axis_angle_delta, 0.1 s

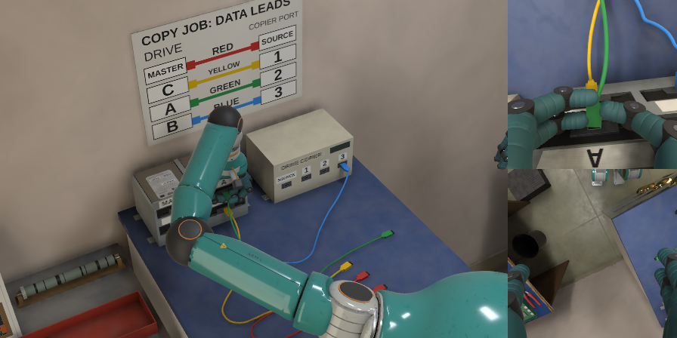R 332 -163 325, 0 0 -100, 0 100 0, 126, tips 0 -75 146, 12 74 147, -12 74 147. L 531 447 83, 7 2 -100, -25 97 1, 4, tips 0 14 129, 12 -3 130, -12 -10 129. Base. Camera -852 407 1290, 78 -1 -63, -4 -100 -4

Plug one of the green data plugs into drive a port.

right position: 0.2 0.0 -0.1; rotation: -0.02 1.00 0.02 0.1
left position: 0.8 0.2 0.0; rotation: 0.02 -0.93 -0.37 0.5; gripper: 0.0; thumb: 0.0 -1.5 -0.9; index: 0.0 1.0 -0.7; middle: 0.0 0.9 -0.5
base: 0.0 0.0 0.0
